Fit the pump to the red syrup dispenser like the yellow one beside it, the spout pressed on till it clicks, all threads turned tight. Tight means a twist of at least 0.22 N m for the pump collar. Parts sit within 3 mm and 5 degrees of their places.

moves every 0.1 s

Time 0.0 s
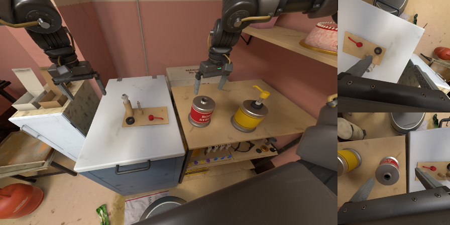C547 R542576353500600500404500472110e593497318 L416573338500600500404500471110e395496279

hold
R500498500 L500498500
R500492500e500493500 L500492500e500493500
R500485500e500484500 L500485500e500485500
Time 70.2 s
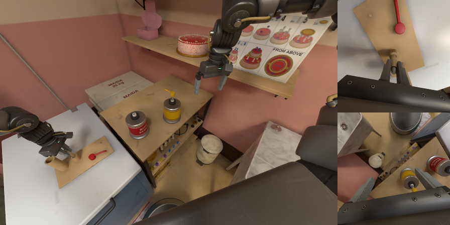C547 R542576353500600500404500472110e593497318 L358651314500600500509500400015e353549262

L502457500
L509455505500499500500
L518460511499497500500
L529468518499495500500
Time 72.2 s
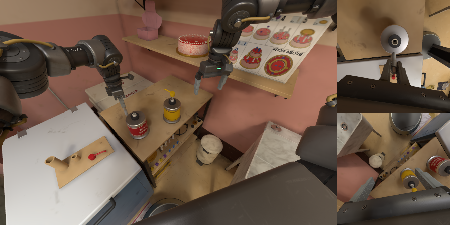C547 R542576353500600500404500472110e593497318 L434607362500600499546500411015e417526302

L529497518501495500500
L518504511501497500500
L508510506
L502508503
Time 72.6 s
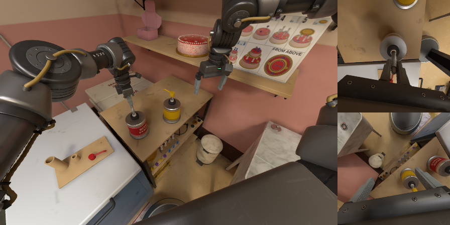C547 R542576353500600500404500472110e593497318 L443609367500600500550500414015e431531305

hold
hold
hold
L500499499
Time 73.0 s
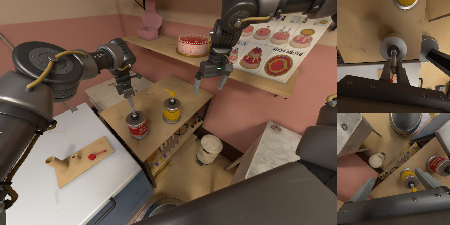C547 R542576353500600500404500472110e593497318 L443609367500600500550500414015e432531305

hold
L498502499
L498507499
L498513500
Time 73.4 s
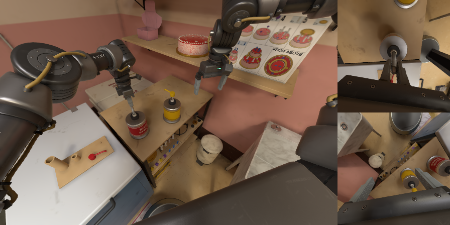C547 R542576353500600500404500472110e593497318 L443611367500600500550500414015e431532306

L500517500
L500520500
L500527499
L500532500
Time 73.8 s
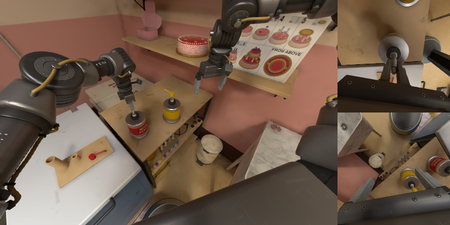C547 R542576353500600500404500472110e593497319 L442619368500600501550501414015e429536307

L500531500
L500527500
L500523500
L500516499
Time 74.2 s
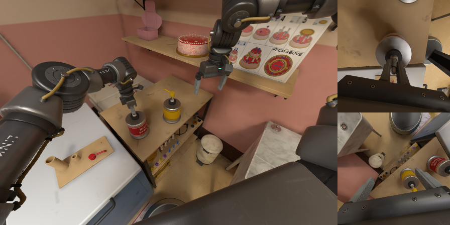C547 R542576353500600500404500472110e593497319 L442627368500600500550500414015e429542308

L500510499
hold
hold
hold
L500509500
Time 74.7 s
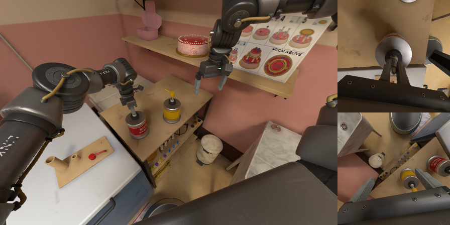C547 R542576353500600500404500472110e593497319 L442627368500600501550501414015e429542308

L500511500
L500512500
L500514499
L500515500
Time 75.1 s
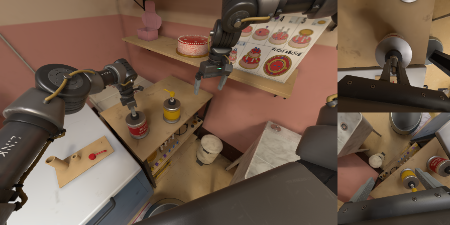C547 R542576353500600500404500472110e593497319 L442628368499600501550501414015e429543308

L500514500
L500510500
L500506500
L500505500
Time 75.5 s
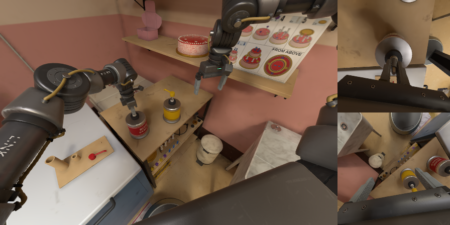C547 R542576353500600500404500472110e593497319 L442627368500600500550501414015e430543308

hold
hold
L500505499500500500517
hold
hold
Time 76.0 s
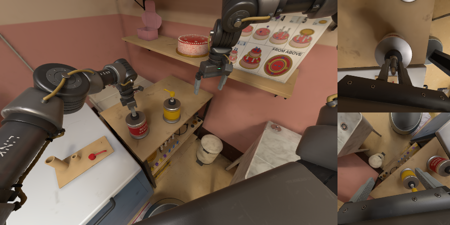C547 R542576353500600500404500472110e593497319 L442628367500600500550501414022e429543308

hold
L500498500
L498492498
L495487496500500500516
